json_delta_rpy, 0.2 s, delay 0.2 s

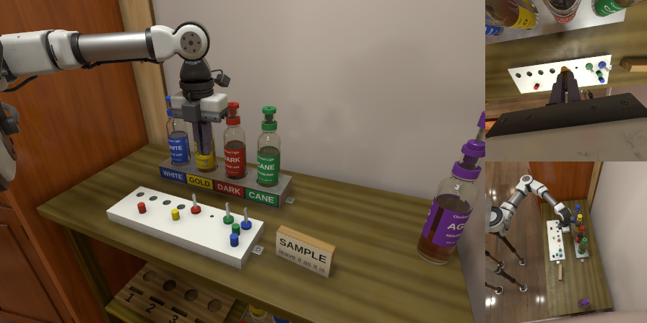R 645 18 183, 0 0 -100, 9 -100 0, 7. Base. Camera 176 -319 457, 78 40 -48, 44 -90 -4

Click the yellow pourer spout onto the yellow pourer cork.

{"arm": {"position": {"x": 24.7, "y": 16.8, "z": 37.1}, "grip": 0.00}}
